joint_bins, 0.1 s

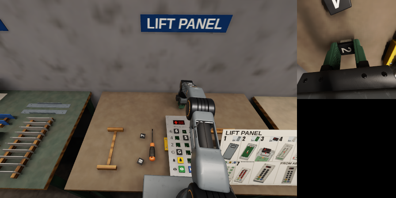R joints 4 74 46 0 61 83, 680 -47 26, 0 -1 -100, -100 -5 0, 31. Torso joints 579. Base. Camera 21 170 758, 70 3 -72, 4 -100 0

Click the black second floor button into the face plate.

128 128 128 128 128 128 0 128 128 128 128
